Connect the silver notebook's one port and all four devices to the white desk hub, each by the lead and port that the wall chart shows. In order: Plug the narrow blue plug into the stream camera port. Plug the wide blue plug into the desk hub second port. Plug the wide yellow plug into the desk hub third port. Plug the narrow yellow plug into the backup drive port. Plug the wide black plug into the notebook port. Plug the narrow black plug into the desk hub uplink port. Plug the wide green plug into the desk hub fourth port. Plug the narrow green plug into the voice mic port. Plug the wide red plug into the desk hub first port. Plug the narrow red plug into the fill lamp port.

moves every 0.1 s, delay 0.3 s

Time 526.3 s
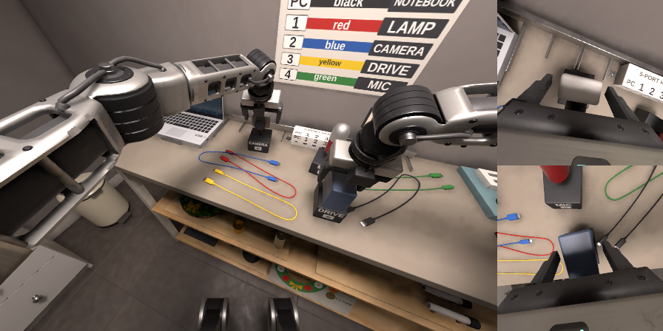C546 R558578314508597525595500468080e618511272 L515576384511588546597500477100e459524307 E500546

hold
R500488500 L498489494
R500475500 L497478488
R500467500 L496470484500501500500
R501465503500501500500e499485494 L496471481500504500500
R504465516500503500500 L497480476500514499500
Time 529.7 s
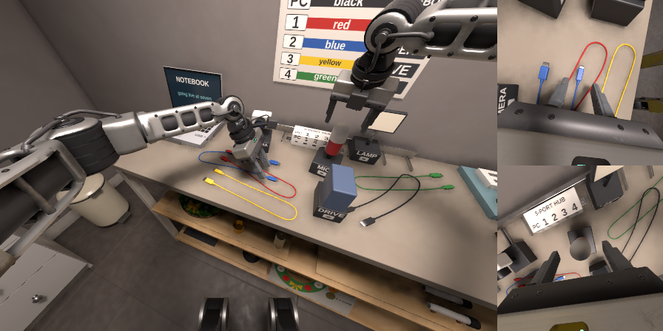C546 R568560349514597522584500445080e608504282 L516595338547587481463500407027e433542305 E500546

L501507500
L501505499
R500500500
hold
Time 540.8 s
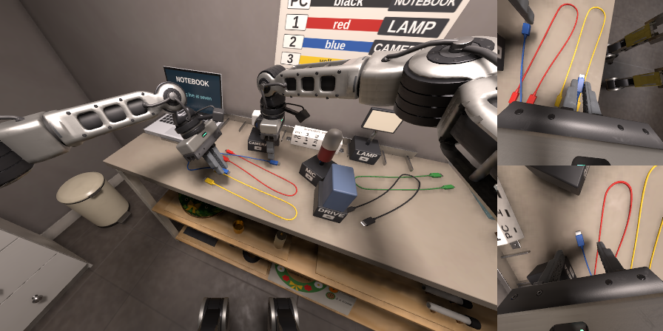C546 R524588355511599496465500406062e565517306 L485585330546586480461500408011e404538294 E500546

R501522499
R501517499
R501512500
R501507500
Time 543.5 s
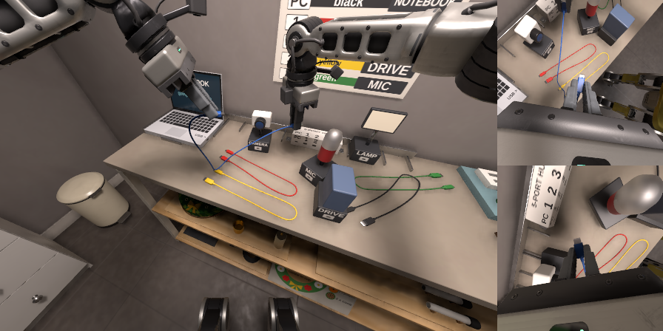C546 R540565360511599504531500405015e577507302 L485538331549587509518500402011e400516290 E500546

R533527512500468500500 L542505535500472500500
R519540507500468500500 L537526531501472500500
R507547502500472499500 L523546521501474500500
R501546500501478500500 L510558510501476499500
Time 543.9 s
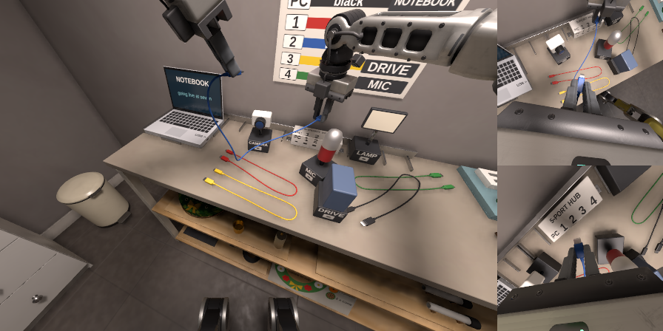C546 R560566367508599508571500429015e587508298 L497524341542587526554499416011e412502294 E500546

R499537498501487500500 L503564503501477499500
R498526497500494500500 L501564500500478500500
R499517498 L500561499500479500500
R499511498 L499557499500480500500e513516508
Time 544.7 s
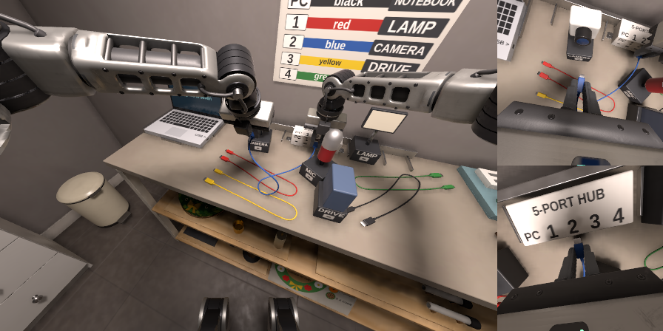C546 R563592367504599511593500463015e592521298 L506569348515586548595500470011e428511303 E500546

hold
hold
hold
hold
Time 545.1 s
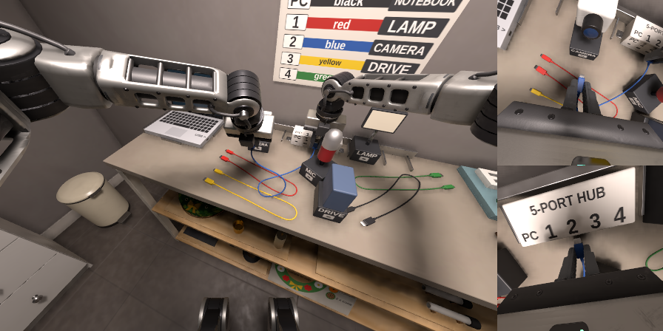C546 R563593367504599511593500463015e592522298 L506575348512587549597500477011e431514305 E500546

hold
hold
R500506501
R500511502
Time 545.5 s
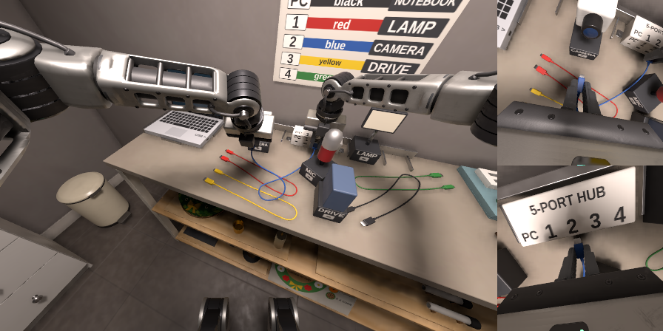C546 R563593367504599511593500463015e592522298 L506575348512587548597500477011e431514305 E500546

R500512502500501500500
R500508502
R501505502
R501503502
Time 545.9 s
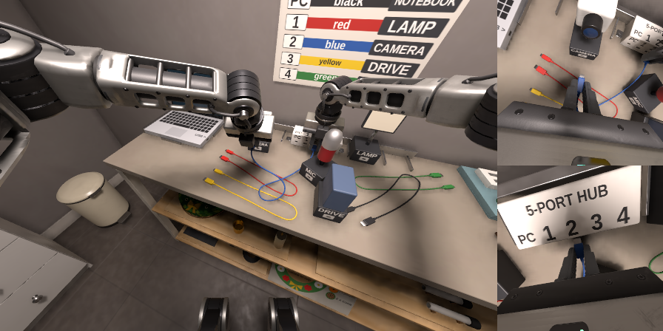C546 R563596367504599511593500463015e592523299 L506575348512587548597500477011e431514305 E500546

hold
R500500501
hold
hold
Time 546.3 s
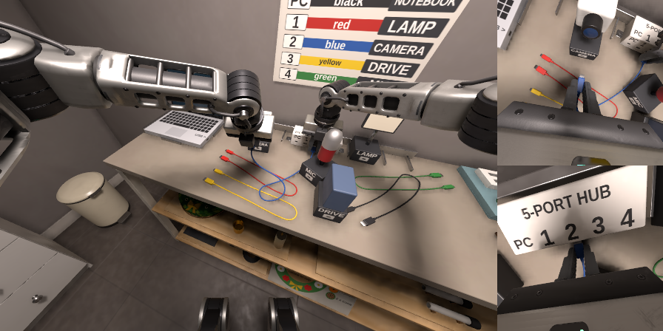C546 R563598368504599511592500462015e591525299 L506575348512587548597500477011e431514305 E500546

R502500504
R503499507
R502500506
hold
hold
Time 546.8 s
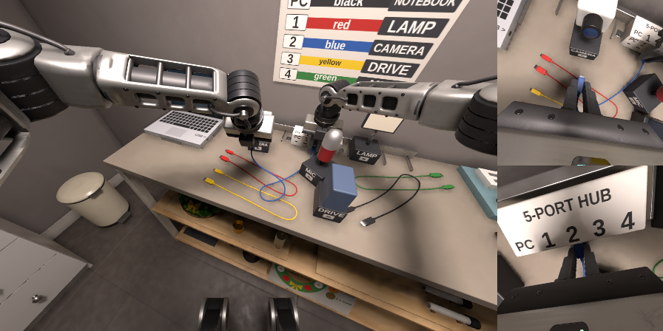C546 R563598369504599510592500462015e590525300 L506575348512587549597500477011e431514305 E500546

R503500507
R504500510
hold
R503500508 L500501501
hold
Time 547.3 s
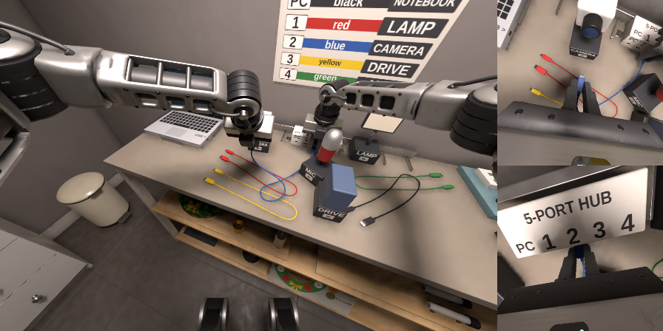C546 R563598370504599509592500462015e589526300 L506575348512587549597500477011e431514305 E500546

hold
R500500501
R499500498
hold
hold
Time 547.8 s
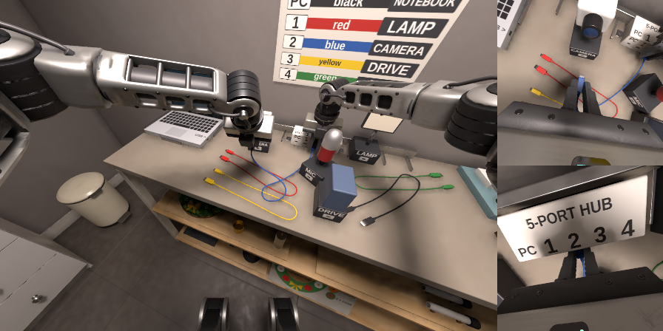C546 R564598371504599509593500462015e588526301 L506575348512587549597500477011e431514305 E500546

hold
R499500499500500500511 L500514500
L500528501
R500500500 L501532506
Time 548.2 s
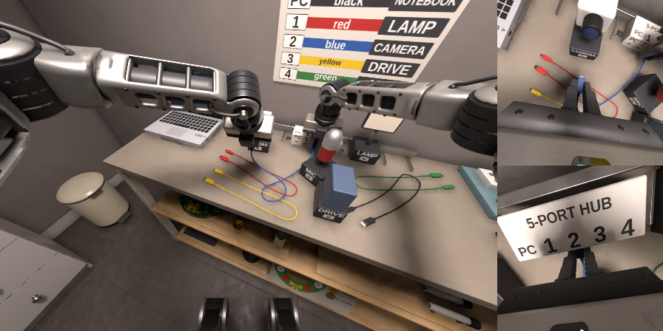C546 R564598370505599511592500462015e589526300 L506575348512587548597500477011e431514305 E500546

R501498501 L503528511
R498488501 L503521511
R494475501500497500500 L502513508
R483466505503491499500 L500507505
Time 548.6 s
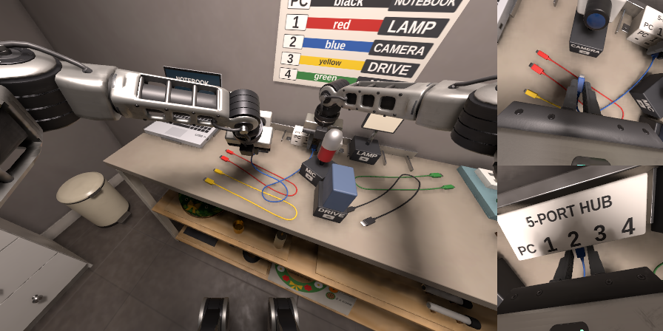C546 R564598370505599512592500462026e589526300 L507584349512587548597500477011e432519306 E500546

R471464509505484498500 L500505503
R459465512507478498500 L500502502
R454467513508475499500
R452468514509474500500e479484505
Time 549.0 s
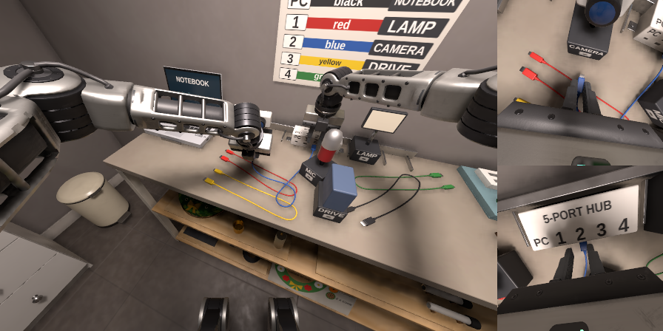C546 R561589372504599514595500468026e588521300 L507591353512587548597500477011e434524307 E500546

R452468514509474501500e478486505
R452467514509474501500e477493506
R452468514508474502500e476495504
R453470514508475503500
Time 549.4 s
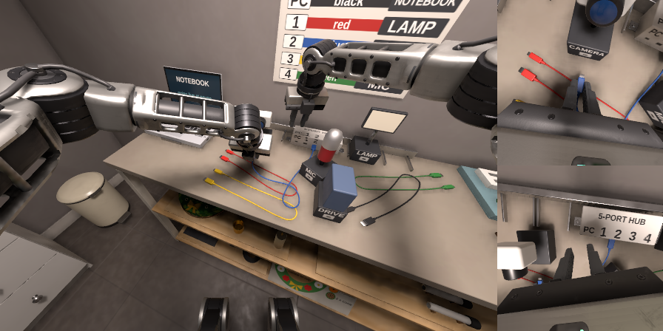C546 R542574377499597526600500503026e581515302 L507591354512587548597500477011e434524307 E500546

R457475513508477504500
R473495508505485503500
R489512504502494501500
R498513501
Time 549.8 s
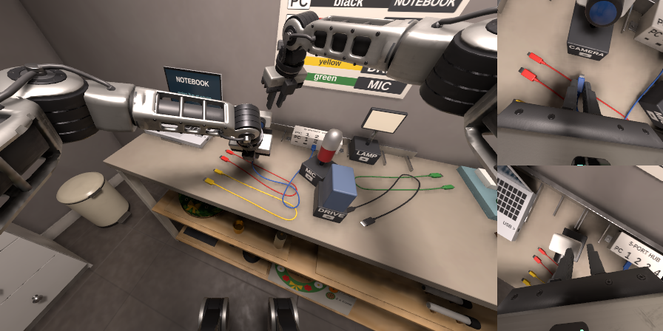C546 R521560383485593534592500540026e570512305 L507591354512587549597500477011e434524307 E500546

hold
L500500500
hold
hold
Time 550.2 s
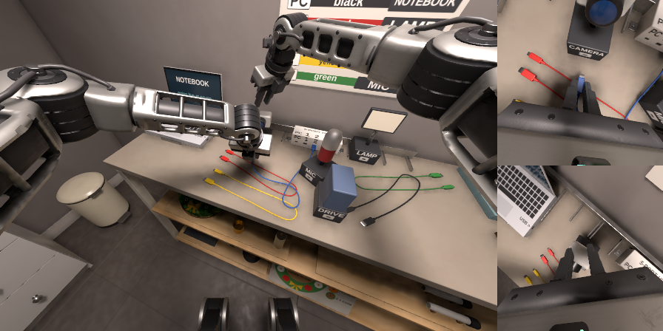C546 R513561385478591536585500553026e565514305 L507592353512587548597500477011e434524307 E500546

R500500500
R500502500500500500474 L502504505
R500506500 L504511516
R500510500 L505514522
R500510500 L505512523501499500500
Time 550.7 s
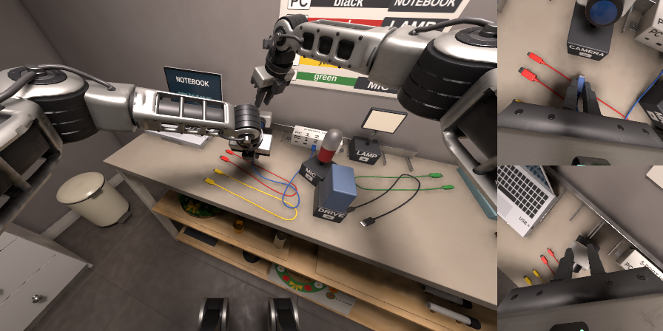C546 R514562385478591536585500552026e566514306 L507592354512587548597500477011e434524307 E500546

R500510500 L504506517
R500510500 L502502508
R499512501
R499514502 L500500500
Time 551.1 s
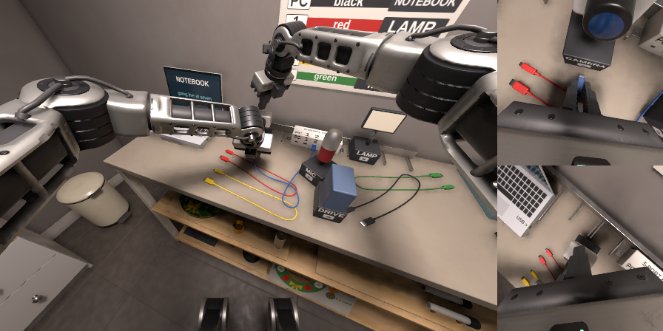C546 R514565385478591536585500552000e566516306 L509596362511587549597500477011e440528307 E500546

R498517502 Le500497500
R498518502
hold
hold
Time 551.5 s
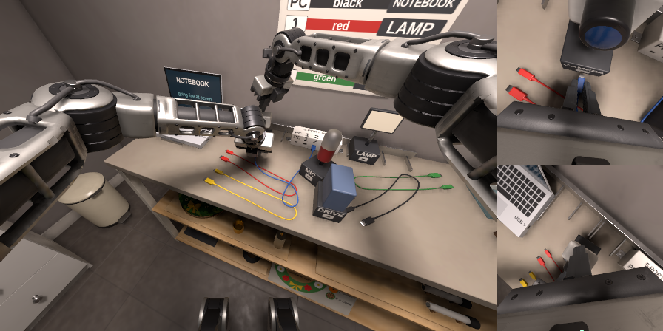C546 R514567386478590537585500552000e566517307 L510597364511586550597500478011e441529308 E500546

hold
hold
L500502503
L500503504
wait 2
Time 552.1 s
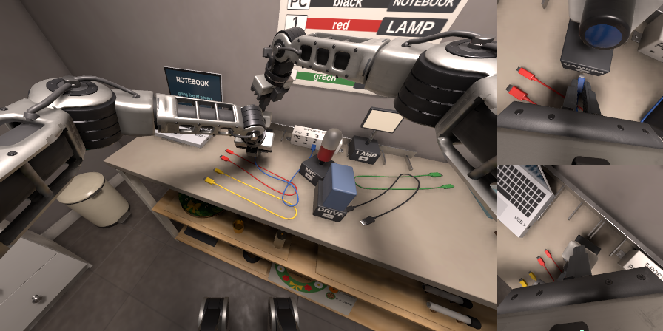C546 R514566386478590537585500552000e566517307 L510596364511586550597500478011e441528308 E500546

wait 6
L501502508
L502502513
L502502510
hold
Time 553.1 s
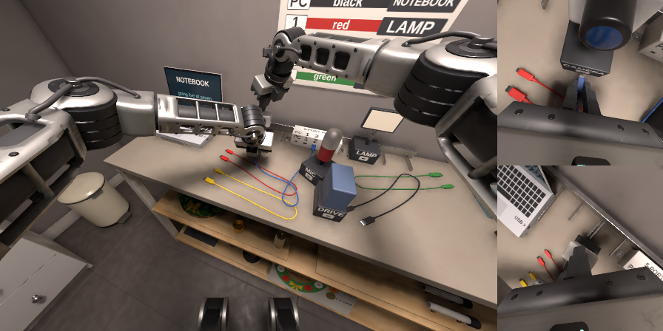C546 R514566386478590537585500552000e566517307 L510596364511586550597500478011e441528308 E500546

hold
L501502510
L502502513
hold
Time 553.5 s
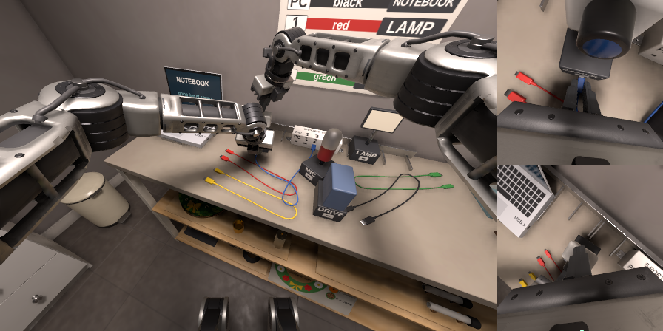C546 R514566387478590537585499552000e566517307 L511597366511587548597500478011e443529309 E500546

hold
L499501505
L499501501
L499501500
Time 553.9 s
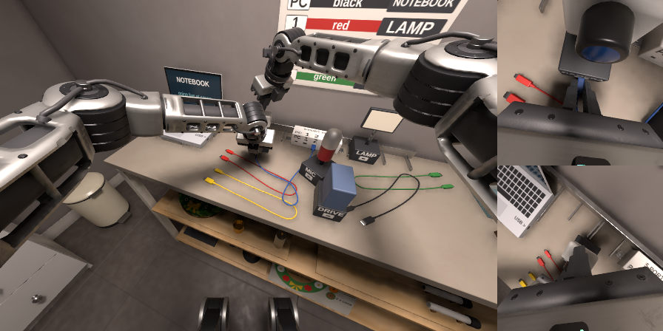C546 R514566387478590538585499552000e566517307 L511597368511587548597500478011e444529309 E500546

hold
L499501501499500500500
hold
hold
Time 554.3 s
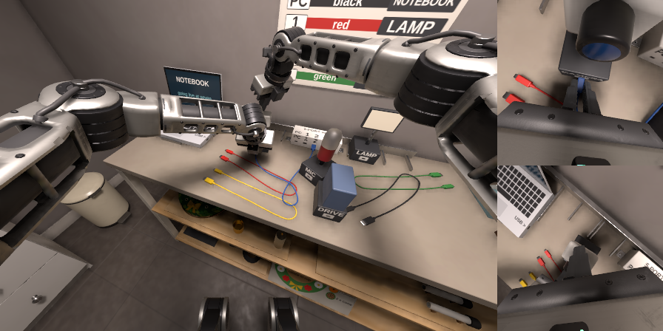C546 R514566386478590537585500552000e566517307 L511597367511586550597500478011e443529308 E500546

R498518502499499500526 L499501501500500500515
hold
L500502502
R498516501 L500501501
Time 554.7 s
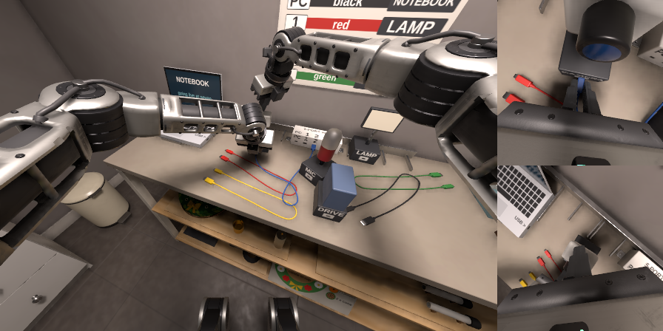C546 R514566386478590537585500552000e566517307 L511597367512586549597500478016e443529308 E500546

R498507500 L497492494499498500500
R498498497498499499500 L492482486498495500500
R497492485500495500500 L483479477495486501500
R496489472503490502500 L474482472492476501500
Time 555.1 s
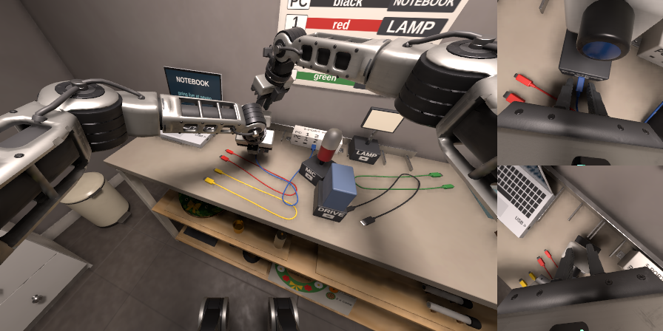C546 R514566386477590537585500552025e566517306 L511596366511586549597500478026e443529308 E500546

R498501461504486503500 L470487472490469500500e490486498
R496516455504483504500 L468492474489467499500e490489498
R494524451504482504500 L467493474489466498500
R494525451504482505500 L467494474490466496500
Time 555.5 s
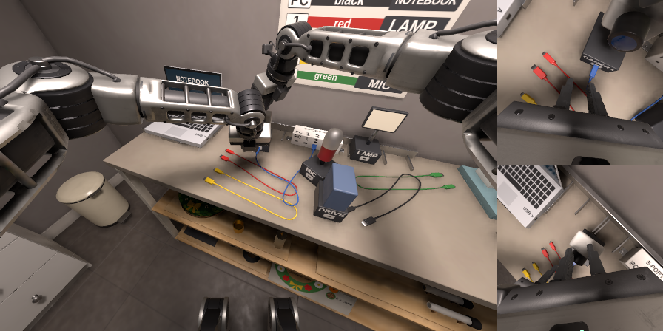C546 R513563378472589536579500561026e573515305 L502588356499590543600499503026e438523307 E500546

R494524453503482505500 L467493474491466495500
R495521457502484504500 L467494475491467494500
R496516467501488503500e515508492 L468494476491467493500
R497512477501491503500e510504494 L470496477493469493500
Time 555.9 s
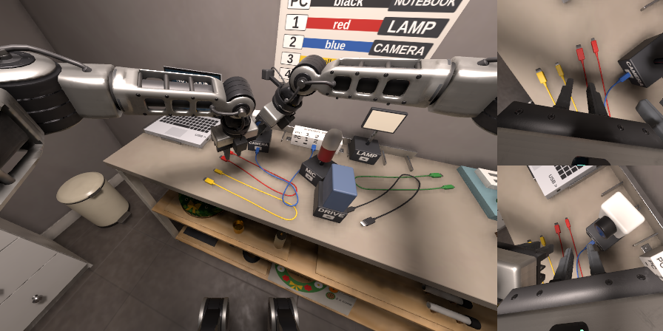C546 R510573357458585533561500579026e591518299 L488585345486596526586499551026e431520306 E500546

R499507489e505504497 L477503483495477495500
L485511489497486497500
R500500500 L493514495498493498500
L497514499
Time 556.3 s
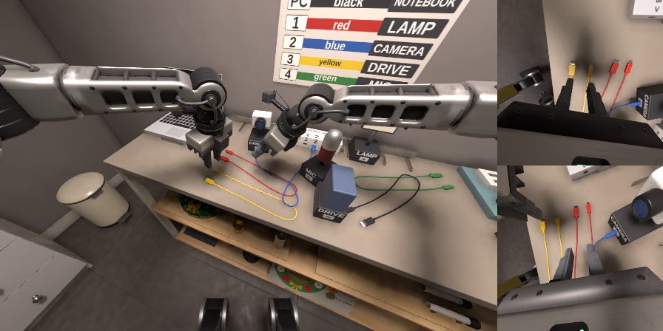C546 R509580344449582527547500588026e598522295 L475582335488599509554499584026e418519302 E500546

L499510501
L500506500
L500503500
hold
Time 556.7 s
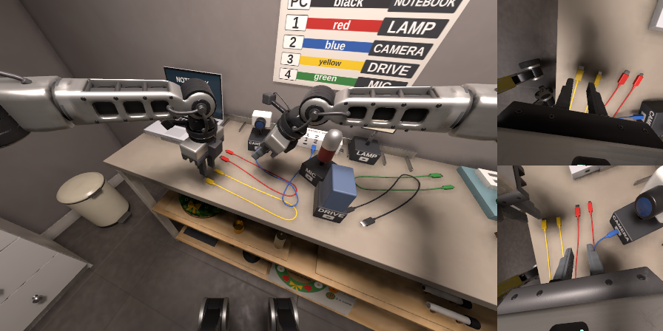C546 R509580344449582527547500588026e599523294 L472588334490599506546500589026e413523300 E500546

hold
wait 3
L501499498
hold
L500499499
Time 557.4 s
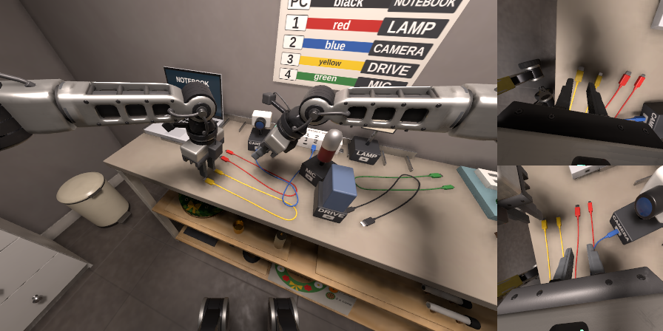C546 R509580344449582527547500588026e599523295 L472589334490599506547500588026e413523300 E500546

hold
hold
L500502500
L500511500500502500500
L499521500500504500500
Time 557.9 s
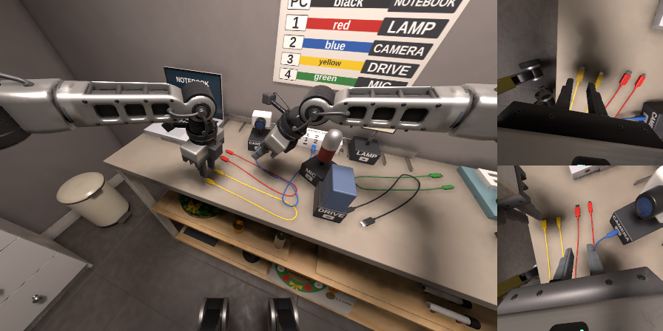C546 R509580344449582527547500588026e599523295 L472589333490599506547500588026e413523300 E500546

L499525500500504500500
L499523501500503500500
L499517501
L499512500
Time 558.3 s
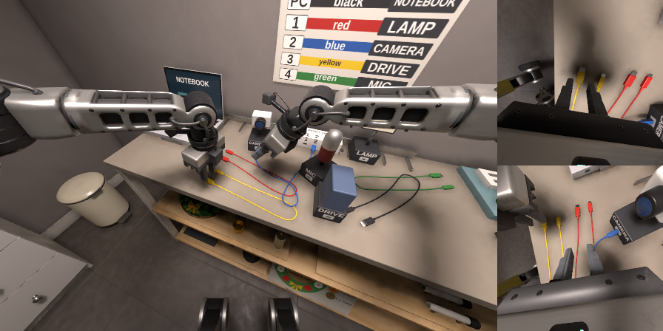C546 R509580344449582527547500588026e599523295 L472595333490599506550500587026e413525300 E500546

L499507501
L499505501
hold
hold
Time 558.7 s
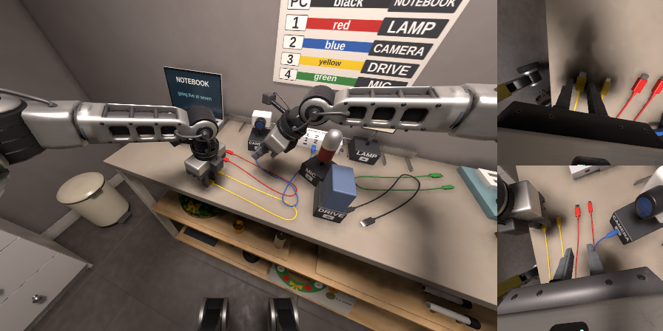C546 R509580344449582527547500588026e599523295 L472601333490599506552500586026e413529300 E500546

hold
L500500500500500500474
hold
hold
hold
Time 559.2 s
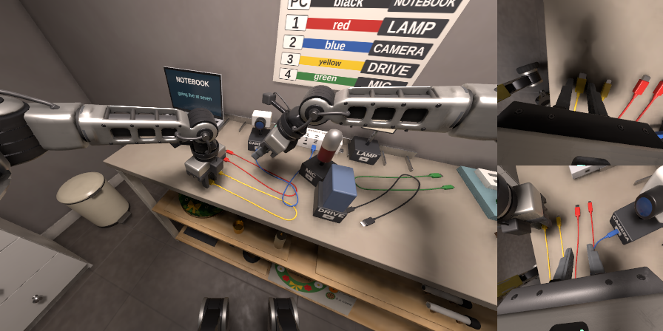C546 R509580344449582527547500588026e599523295 L471602333490599506551500586026e413530300 E500546

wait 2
R487500497 L499487498
R472500493 L495473496
R458499489 L484463488e481477489
R452501488 L474461479
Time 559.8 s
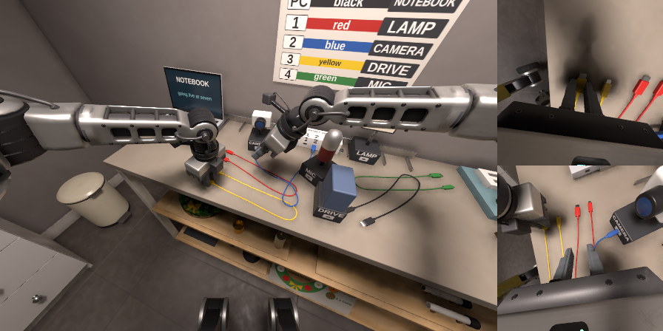C546 R509580344449582527547500588026e599523295 L471602333490599506551500586015e413530300 E500546

R459507492 L467461472
R473514497e474505510 L465465471
R486515501e486504505 L471473476
R493512502 L479481483
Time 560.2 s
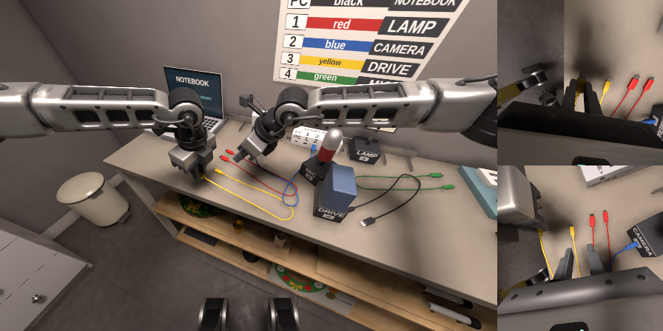C546 R493580340449582527547500588026e587522301 L465588328490599507552499586015e405522295 E500546

R497509502 L489490491
R498505501
R499503501
hold
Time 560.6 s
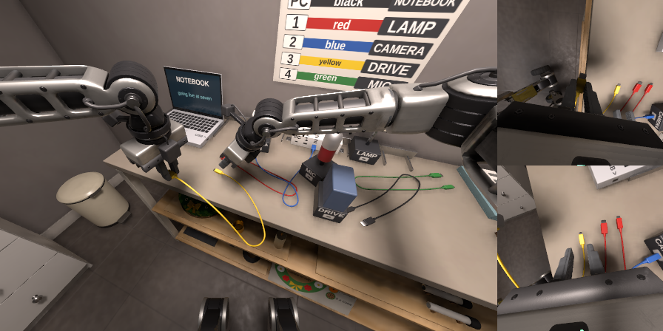C546 R484586340449582527547500588026e579525304 L453576318490599507551499586015e393517284 E500546

R500500500
hold
R499501500
R495510503500502500500
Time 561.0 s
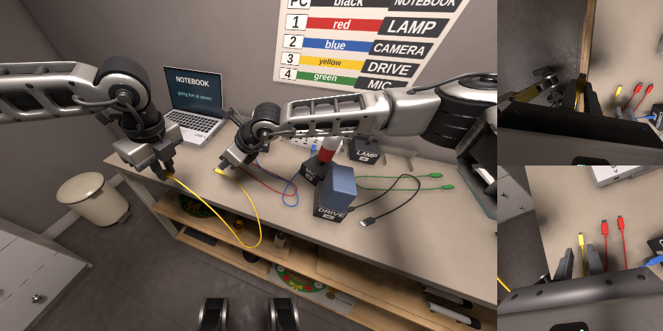C546 R484587340449582527547500588026e579526304 L452575318490599506551500586015e392517283 E500546

R490520506500504500500
R488525508500503500500
R489523507500502500500
R491518505
R494512504500501500500
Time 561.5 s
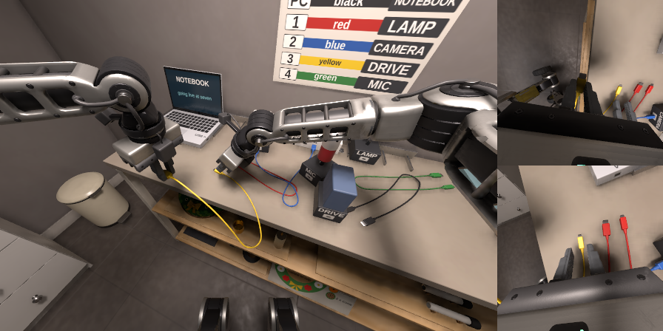C546 R481593342450582529550500587026e576528305 L452575318490599506551500586015e392517283 E500546

R496507503
R498505502
hold
hold
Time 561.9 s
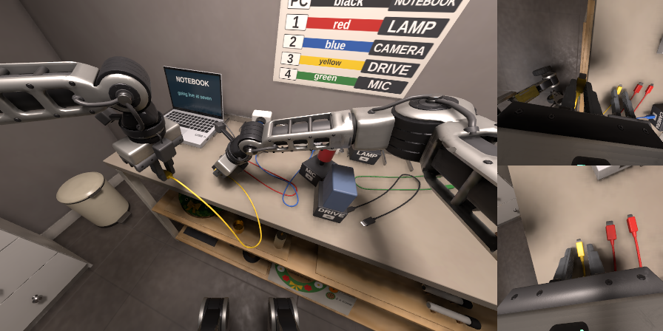C546 R478600344451582529551500586026e570533306 L452575318490599506551500586015e392517283 E500546

R500501500500500500474
hold
hold
hold
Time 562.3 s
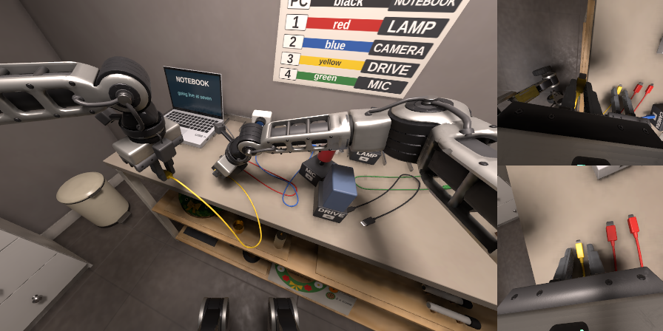C546 R477601345451582529551500586026e569534306 L452575318490599506551500586015e392517283 E500546

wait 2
R500489499 L496495500500503500500
R502477497500501500500 L492490499500506500500
R510465492500504500500 L490487498500507500500
R519462485500507500500e523472495 L489485498500508500500
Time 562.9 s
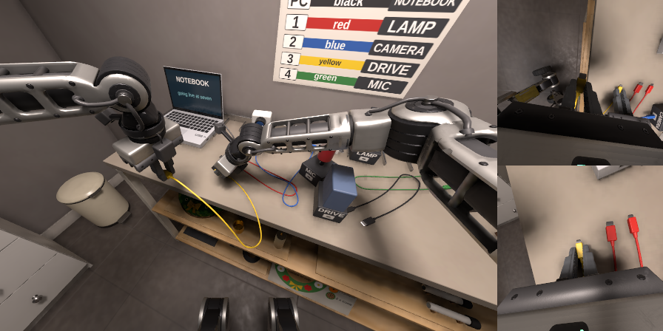C546 R477601345451582530551500586012e569534306 L452575318490599506551500586015e392517283 E500546

R526460479500509500500 L486482499500511500500
R530461475500511500500 L483479498500513501500
R532461473499512500500 L482478497500513501500
R533461473499513500500 L483478498500513500500
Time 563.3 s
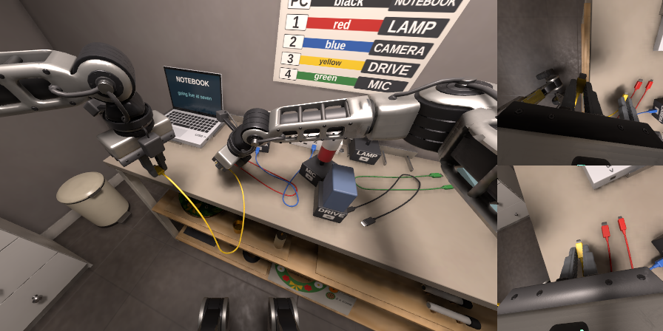C546 R481588341452582532556500583012e575526305 L448570317491599507560500580015e389516279 E500546

R533462473500513499500e526473483 L483478498500513500500
R533462474500512499500e523474481 L484479498500513500500
R531463475499511500500e523476479 L486482498500511500500
R529466476499511500500 L489486499500509500500
